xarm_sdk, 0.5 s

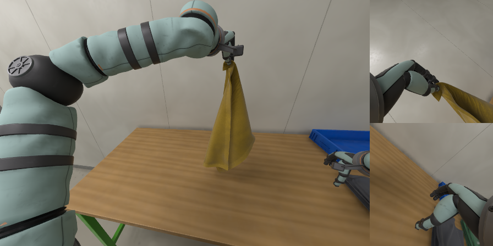R 640 -171 229, 14 2 -99, 98 10 14, 68, tips 13 -1 105, 17 80 105, 4 80 105. L 584 186 590, 71 0 -70, -70 1 -71, 0, tips 12 -30 105, 19 -42 105, 4 -42 106. Base. Head 35 22. Camera 135 50 603, 71 53 -46, 57 -82 -7
right.set_servo_cartesian([639.7, -171.2, 228.9, 171.9, -0.2, 96.0])
right.set_gripper_position(719)
right.move_thumb(12.5, -1.1, 104.6)
right.move_index(17.4, 79.9, 105.3)
right.move_middle(3.5, 79.5, 105.1)
left.set_servo_cartesian([584.1, 186.3, 589.8, -134.7, 0.2, -90.3])
left.set_gripper_position(0)
left.move_thumb(12.4, -29.9, 104.7)
left.move_index(18.7, -41.6, 105.3)
left.move_middle(3.9, -41.7, 106.2)
base.move(0.0, 0.0, 0.0)
head.move(34.9, 22.1)

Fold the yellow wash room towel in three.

right.set_servo_cartesian([639.9, -170.7, 229.0, 171.8, -0.1, 96.0])
right.set_gripper_position(718)
right.move_thumb(12.7, -1.4, 104.6)
right.move_index(17.3, 80.1, 105.2)
right.move_middle(3.6, 79.7, 105.1)
left.set_servo_cartesian([584.4, 187.1, 589.9, -134.7, 0.1, -90.2])
left.move_thumb(16.7, -60.7, 89.7)
left.move_index(14.4, -20.4, 93.3)
left.move_middle(4.4, -30.0, 98.9)
base.move(72.2, -113.6, 12.9)
